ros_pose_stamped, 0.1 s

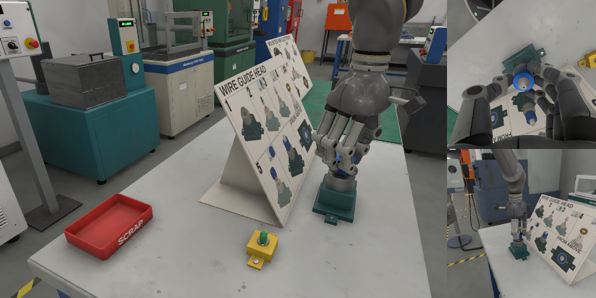R 253 -336 964, 0 0 -100, 99 13 0, 37, tips 0 -27 175, 30 19 176, 0 34 179, -30 19 176. Base. Camera 671 31 1236, -33 -83 -46, -93 37 0
pose: {position: {x: 0.2534, y: -0.3358, z: 0.9638}, orientation: {x: 0.658, y: 0.753, z: -0.001, w: 0.001}}
gripper: {position: 0.0375}
thumb: {thumb_x: 0.0000, thumb_y: -0.0271, thumb_z: 0.1749}
index: {index_x: 0.0303, index_y: 0.0194, index_z: 0.1757}
middle: {middle_x: 0.0000, middle_y: 0.0336, middle_z: 0.1788}
ring: {ring_x: -0.0303, ring_y: 0.0185, ring_z: 0.1757}
base: {forward: 0.0000, left: 0.0000, turn_left: 0.000}

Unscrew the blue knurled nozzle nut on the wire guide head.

pose: {position: {x: 0.2546, y: -0.3366, z: 0.9637}, orientation: {x: 0.464, y: 0.886, z: 0.002, w: -0.002}}
gripper: {position: 0.0224}
thumb: {thumb_x: 0.0000, thumb_y: -0.0144, thumb_z: 0.1709}
index: {index_x: 0.0303, index_y: 0.0193, index_z: 0.1758}
middle: {middle_x: 0.0000, middle_y: 0.0165, middle_z: 0.1746}
ring: {ring_x: -0.0303, ring_y: 0.0184, ring_z: 0.1757}
base: {forward: 0.0001, left: 0.0000, turn_left: 0.000}
